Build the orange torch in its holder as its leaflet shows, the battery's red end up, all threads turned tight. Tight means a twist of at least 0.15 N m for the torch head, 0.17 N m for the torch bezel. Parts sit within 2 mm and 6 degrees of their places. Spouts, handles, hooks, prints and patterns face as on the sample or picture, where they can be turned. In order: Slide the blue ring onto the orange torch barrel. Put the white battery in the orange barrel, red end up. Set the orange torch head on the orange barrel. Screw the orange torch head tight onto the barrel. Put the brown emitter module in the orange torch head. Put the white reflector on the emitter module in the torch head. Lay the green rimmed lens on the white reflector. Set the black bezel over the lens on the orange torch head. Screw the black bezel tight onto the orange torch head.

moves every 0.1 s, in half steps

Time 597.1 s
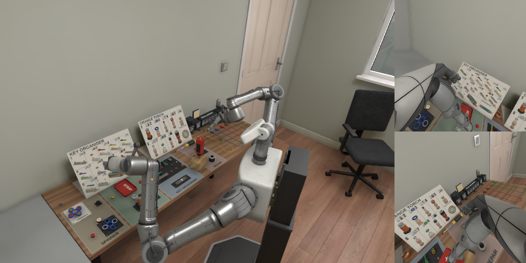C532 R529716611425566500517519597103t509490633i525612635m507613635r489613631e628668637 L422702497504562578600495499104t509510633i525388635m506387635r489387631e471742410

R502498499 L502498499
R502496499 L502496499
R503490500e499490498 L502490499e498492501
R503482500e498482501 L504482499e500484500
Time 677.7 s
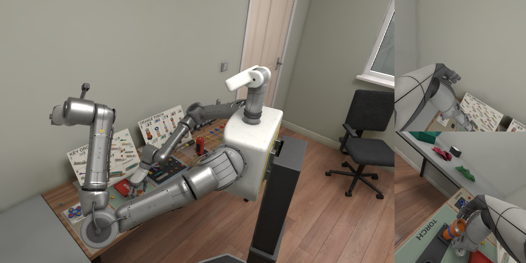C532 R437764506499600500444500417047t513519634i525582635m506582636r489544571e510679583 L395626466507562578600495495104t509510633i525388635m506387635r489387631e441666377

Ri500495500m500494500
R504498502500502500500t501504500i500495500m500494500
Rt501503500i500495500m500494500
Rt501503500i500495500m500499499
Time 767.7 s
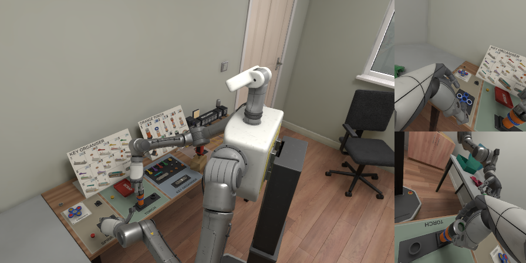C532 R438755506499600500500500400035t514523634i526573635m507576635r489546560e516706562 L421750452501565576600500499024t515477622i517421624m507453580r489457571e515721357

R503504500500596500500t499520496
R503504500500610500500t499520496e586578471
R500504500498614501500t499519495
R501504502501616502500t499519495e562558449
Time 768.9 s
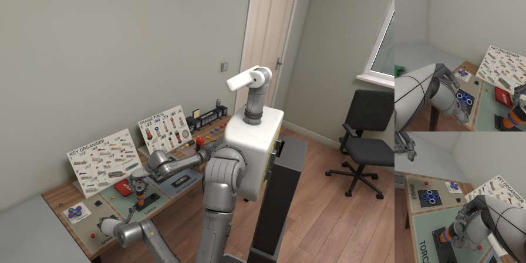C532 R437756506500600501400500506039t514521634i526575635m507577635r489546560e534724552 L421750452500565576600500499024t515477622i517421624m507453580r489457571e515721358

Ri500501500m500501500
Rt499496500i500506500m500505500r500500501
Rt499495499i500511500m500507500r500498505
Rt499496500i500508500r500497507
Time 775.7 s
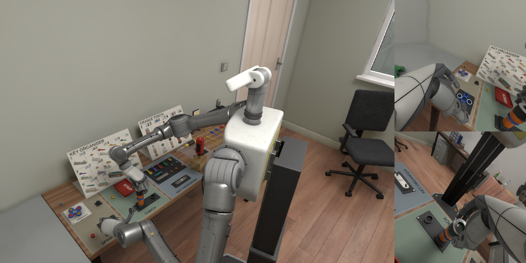C532 R437755506499600500590500456042t514521634i526579635m507579635r489543571e489677544 L421750452500565576600500499024t515477622i517421624m507453580r489457571e515721358

R504498502500550500500t501504500i500495500m500496500e513506543
R504498502500576500500i500495500m500496500
R506498501500598500500t500499500i500495500m499500500
R506498501498608501500t500505499i499498499m499498499e564528607
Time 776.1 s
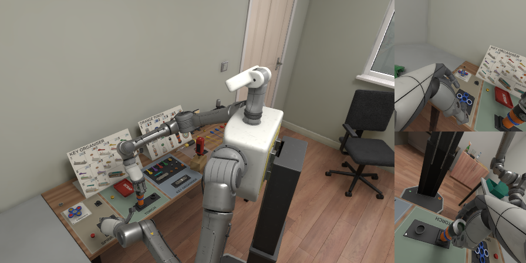C532 R437756506500600501550501413039t514521634i526575636m507578635r489543571e495680559 L421750452501565576600500499024t515477622i517421624m507453580r489457571e515721357

R504498502497612502500t501513498i499496499m500495499r500500497
R501500502497610502500t502520496i499493498m500492498
R503500500498610501500t501518496i499492498r500500497
R504500499498608501500t501518496i499490498m500490497r500500497
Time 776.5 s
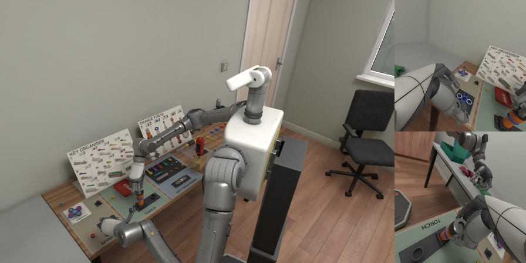C532 R437756507501600502472502404036t514525634i526576635m507578635r489543568e510686578 L421750452500565576600500499024t515477622i517421624m507453580r489457571e515720357

R506498498497606502500t501517496r500500497
R505498496495606504500t501517496r500500497e579598491
R503500498498608504500t501517496r500501497
R502498499500610503500t501518496r500501497
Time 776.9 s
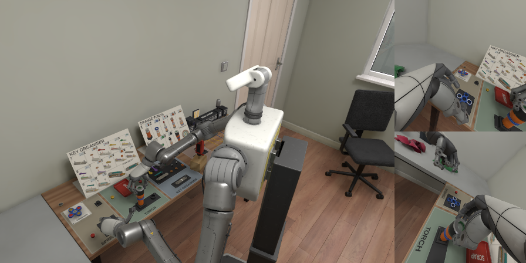C532 R437756506501600500413501451035t514525634i526576635m507577635r489544564e525703577 L421750452500565576600500499024t515477622i517421624m507453580r489457571e515720357

R502498499500610503500t501518496r500501497
R502500499501610502500t501518496r500501498
R501498502501610502500t501518496
R501498502503596500500t501518496r500502499e493540391
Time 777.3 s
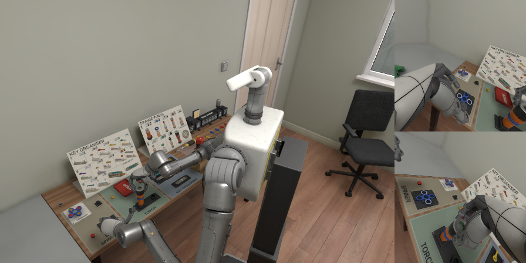C532 R437756506500600498404501527035t514524634i526576635m507577635r489545561e532721555 L421750452500565576600500499024t515477622i517421624m507453580r489457571e515720357

R503498500504576502500t501515497i498492498m499492498
R503498500504550502500t500506499i499497499m500497499r499500500
R504498502503524500500t500499500i500501500m501500500r500499501
Rm501501500
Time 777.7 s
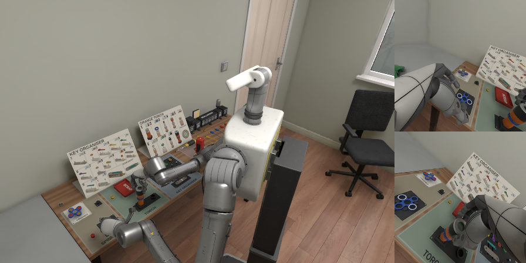C532 R437756506500600500416500555038t514523634i526577635m507578635r489545561e530724542 L421750452500565576600500499024t515477622i517421624m507453580r489457571e515721358

Ri500501500m500501500
Rt500499500i500501500
Rt500498500i500502500m500502500
Rt499494500i500507500m500506500r500499502
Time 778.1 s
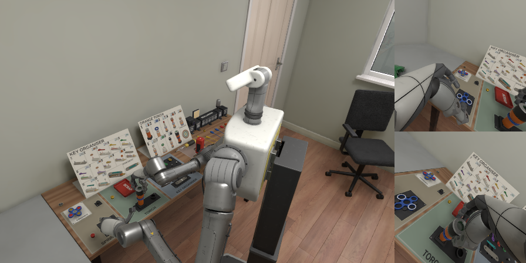C532 R437756506500600500416500555042t514521634i526579635m507580635r489545562e530724542 L421750452500565576600500499024t515477622i517421624m507453580r489457571e515721358

Rt499495500i499507500r500498505
Rr500499506
R503498500500498500500i500501500r500499506
R501498502500478500500r500500505
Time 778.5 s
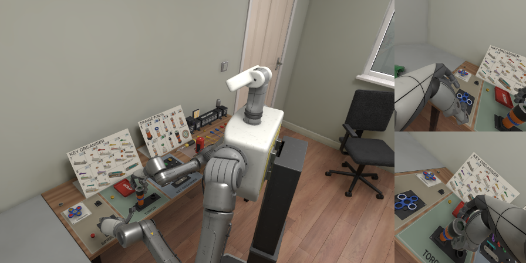C532 R437756506500600500415500553052t513517634i526585635m507585635r489543569e530724542 L421750452500565576600500499024t515477622i517421624m507453580r489457571e515721358

R500498500500450500500e504486560
R501500502500422500500
R502498503498400501500
R504498502497390500500e491436619
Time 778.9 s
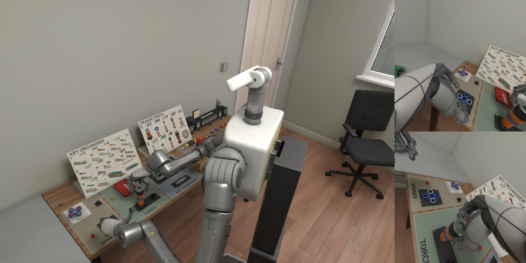C532 R437756506500600501400500495052t513517634i526585635m507585635r489544571e531720559 L421750452500565576600500499024t515477622i517421624m507453580r489457571e515721358

R504496502497390500500
R502496503497390500500
R502496503497390500500
R502496503497390500500
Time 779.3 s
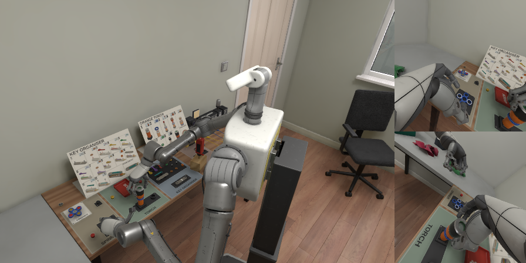C532 R437757506500600502435501424052t513517634i526585635m507585635r489544571e522699579 L421750452500565576600500499024t515477622i517421624m507453580r489457571e515721357

R501494504497394500500
R499494506499394498500e419422474
R500492500499390498500
R503492498498388497500
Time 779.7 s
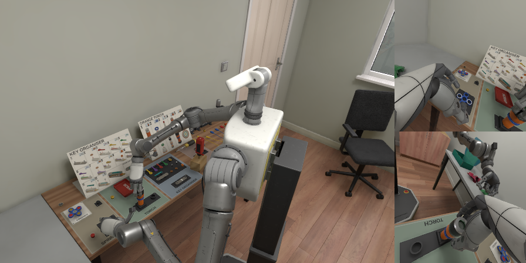C532 R437756507499600501508501400052t513517634i526585635m507585635r489544571e506682576 L421750452500565576600500499024t515477622i517421624m507453580r489457571e515721357

R503492498498388497500
R503494498499388498500
R503496498500390497500
R504496499502404499500e446474382
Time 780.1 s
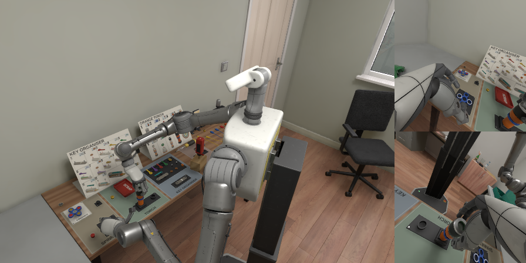C532 R437756506499600499577500436052t513517634i526585635m507585635r489544571e492678554 L421750452500565576600500499024t515477622i517421624m507453580r489457571e515721357

R504496499502424499500t500501500i499499500m500499500
R504496502502454499500t501505500i499495500m500495500
R504496502502486499500
R502496503503520500500t501505500i500495500m500495500
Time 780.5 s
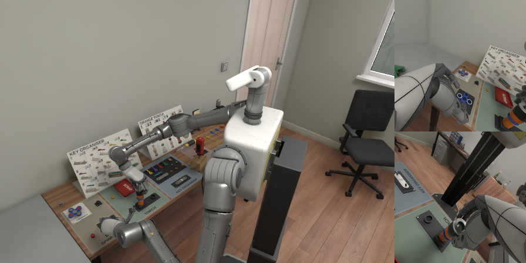C532 R437756506500600499591500459044t514520634i525581635m507581635r489544571e488676543 L421750452500565576600500499024t515477622i517421624m507453580r489457571e515720358

R504498502503548500500t501504500i500495500m500495500
R506500501500574500500t501504500i500495500m500495500e529514576
R504498502498596501500t500499500i500501500m500495500
R504498502498608501500t500505499i500498499m499498499
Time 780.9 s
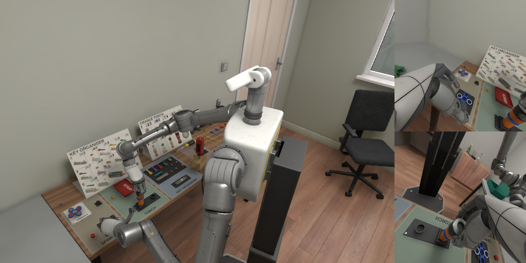C532 R437756506500600501552501414039t514522634i525578636m507577636r489544571e494678558 L421750452500565576600500499024t515477622i517421624m507453580r489457571e515721357

R504498502498610501500t501513498i500494499m499496498r500500497e567520605
R504498502498608501500t502520496i499491498m499493497
R504498502498606501500t501518496m500492497r500500497
R504500499497606502500t501518496i499489498m500490497r500500497e576550555
